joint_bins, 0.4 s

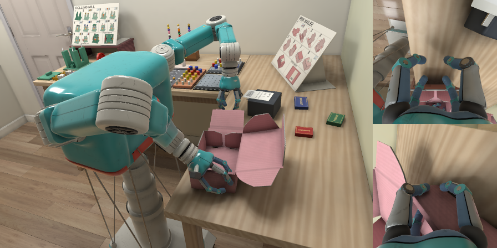R joints 114 37 -121 133 34 -70 -20, 442 -108 36, 73 9 -67, -66 35 -67, 31, tips 0 -22 123, 22 0 123, 0 22 123, -22 0 123. L joints 78 85 -68 134 101 -76 -59, 338 265 82, 1 -14 -99, 59 80 -11, 50, tips 0 32 123, 31 0 123, 0 -31 124, -32 0 123. Torso joints 380. Base. Camera 647 -653 609, -42 74 -52, 90 43 -11

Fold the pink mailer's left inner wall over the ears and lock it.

128 128 128 128 128 128 128 59 128 128 128 128 128 128 128 128 128 128 128 128 130 100 127 125 116 132 155 101 128 128 128 128 128 128 128 128 128 128 128 128 128 128 128 128
